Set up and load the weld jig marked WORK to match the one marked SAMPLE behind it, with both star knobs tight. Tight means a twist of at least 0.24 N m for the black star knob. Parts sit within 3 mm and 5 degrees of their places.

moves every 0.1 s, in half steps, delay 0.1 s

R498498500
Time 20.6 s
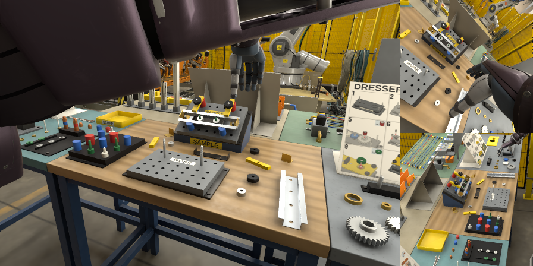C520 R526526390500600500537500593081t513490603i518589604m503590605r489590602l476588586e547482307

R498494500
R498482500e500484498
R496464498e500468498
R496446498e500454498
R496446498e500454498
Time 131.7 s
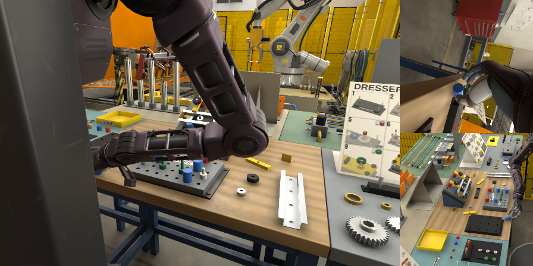C520 R430588409475557578405500469036t513515604i520563605m505564605r492534555l482533550e526544369

R493514520
R495510512
hold
R498502502
hold
hold
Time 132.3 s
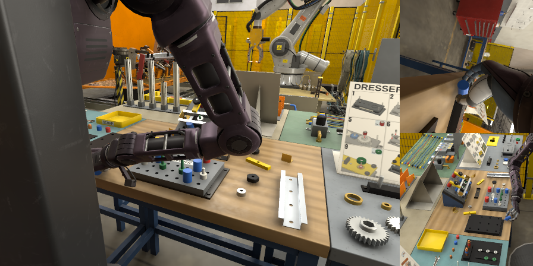C520 R429591412475558578405500469036t513515604i520563605m505564605r492534555l482533550e524544372

Rt500505500i500496500m500495500
hold
Ri500496500m500495500
Rt500503500i501496500m500495500
Rt500503500i501496500m500495500
Rt500503500i501495500m500495500
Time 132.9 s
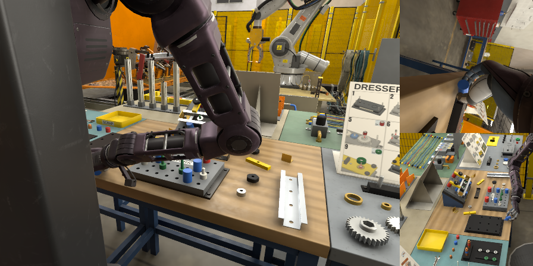C520 R429591412475558578405500469026t513520604i519560605m505557605r492534555l482533550e524544372

Rt499501500i500495500m500499500
Rt499499500i500495500
Ri500494500
Rt500499500i500494500
Rt500502500i500498500m500499500
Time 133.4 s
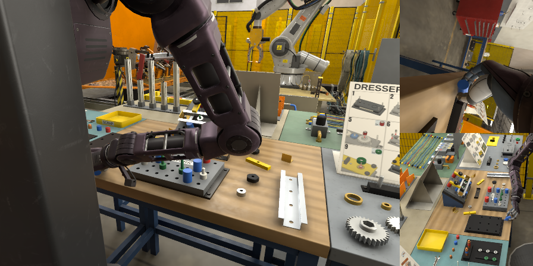C520 R429591412475557578405500469023t513520604i520555606m505555606r492534555l482533550e524544372

Rt501508498i500496498m500496498
Rt501514497i499494498m500494498r500500497l500500498
Rt501516496i499492497m500493497l501500498
Ri499492497
Ri499491497m500493497r499500498l501501498e497508484
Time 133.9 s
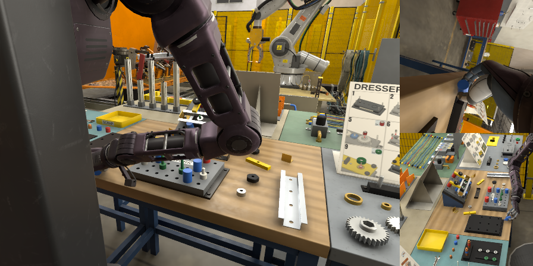C520 R429591412475558578405500469019t512522604i519554606m505554605r492534553l482533548e524544372

Rr499500498l500500498e494512472
R498500500m499493498r500500498l500500498e494512470
R502482500496498498500e506496498
R508464502490496495500t502512497i500493498m500494498r500500498l500500498e522476533
R520456503475488489500t501511497m500496498e536446578
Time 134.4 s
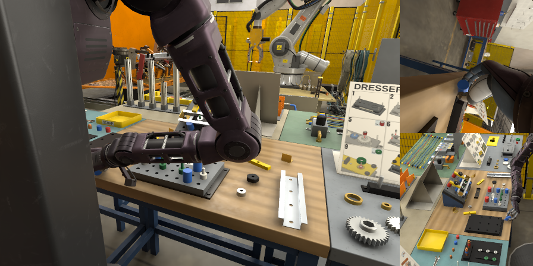C520 R430590412475558577405500469019t512522604i520553605m505553605r492534550l482533546e523545368

R532464500461482484500t501513497m500495498r500500498l500501498e538418610
R540470502453480479500t501514496i498492498r500501498e533394626
R544474502449478475500t501515496m500494498e519378629
R544476502448478473500l500501499e501368624
R546476501448478471500i499491497r500501499e484362615
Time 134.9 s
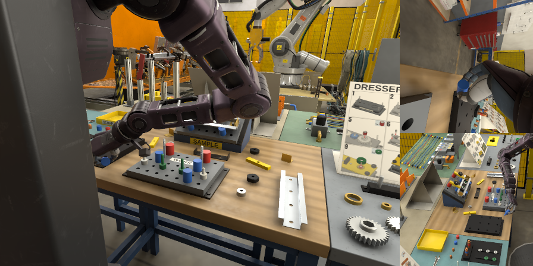C520 R437582412475581553410501456019t513522604i520554606m505553605r492535548l482534543e531526392

R546476503450480469500e471376594
R544476506450480465500e468406568
R542476502452478465500e468442544
R538476500452476465500e466468532
R538478500454476463500e462480528
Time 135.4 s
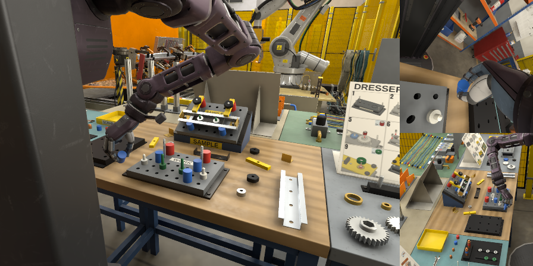C520 R449578411493599513420502440018t512522604i521553605m505553605r492536547l482535543e526502412

R538478500456478460500e454486529
R538478498460478458500e446484531
R538482498462478458500e438486532
R534488498466478458500e433494528
R530498498470482462500e431500524
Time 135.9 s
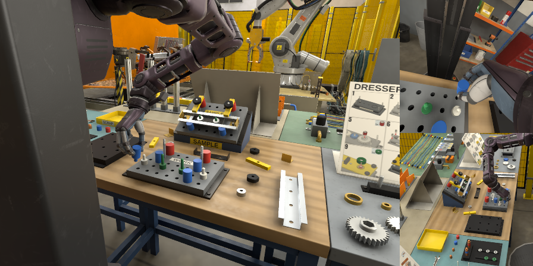C520 R460573409525594479433501425018t512522604i521553605m505553605r492536547l482535543e515497419

R522514499478486469500e437506518
R514526499487492481500e451514511
R506526498493496490500
R502518498498498496500
R500510498t503515496
